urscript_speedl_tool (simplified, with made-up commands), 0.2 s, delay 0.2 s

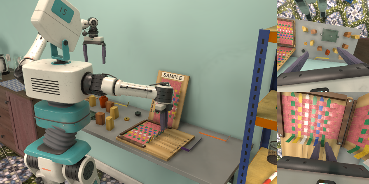R 153 753 1446, 2 100 0, 63 -1 78, 21. L -298 409 1761, 0 100 0, -93 0 38, 128. Base. Camera 816, 0 34 94, 100 1 0

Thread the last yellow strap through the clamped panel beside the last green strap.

right: speedl(in_tool([0.212, 0.081, -0.072, -0.18, 0.21, 0.70]), a=5)
right: rq_move(214)
left: speedl(in_tool([0.000, 0.000, 0.000, 0.00, 0.00, 0.00]), a=5)
left: rq_move(0)
set_base([0.000, 0.000, 0.00])
